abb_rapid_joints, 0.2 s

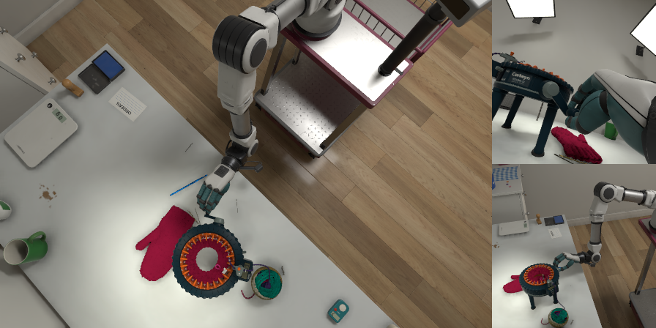R joints -3 64 15 106 -3 -88 2, 986 105 96, 83 32 -45, 51 -10 86, 14, tips 15 34 124, 21 63 125, 4 63 125, -12 58 122. Camera 937 217 1047, -13 -13 -98, -70 71 0
MoveAbsJ [-3.5,63.7,15.0,106.4,-3.2,-87.8,1.5], vmax, fine, tool0;
g_MoveTo 14.2;
Set_thumb [15.0,33.8,123.7];
Set_index [21.0,62.8,125.2];
Set_middle [3.9,63.3,125.1];
Set_ring [-12.4,58.2,121.8];

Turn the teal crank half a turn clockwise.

MoveAbsJ [0.1,64.3,20.9,107.2,-1.6,-83.1,11.1], vmax, fine, tool0;
g_MoveTo 0.0;
Set_thumb [16.6,47.6,119.2];
Set_index [20.2,53.4,122.6];
Set_middle [4.6,57.9,122.9];
Set_ring [-12.4,58.0,121.8];
